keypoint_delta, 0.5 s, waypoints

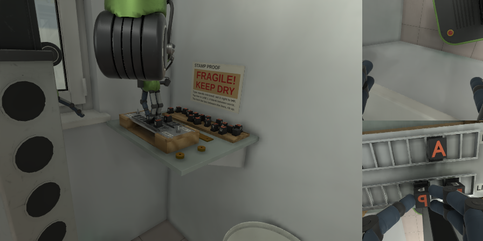R -104 222 737, 3 100 -4, 65 -5 -76, 17, tips 0 -18 145, 12 16 147, -12 16 147. L -419 257 695, 24 94 25, -65 34 -67, 126, tips 0 75 145, 12 -74 147, -12 -74 147. Base. Camera 309, 1 31 95, 100 -4 0

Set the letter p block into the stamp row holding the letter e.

R499507499511500490492501513t500503499i500498500m500498500 L500500500 B500500500
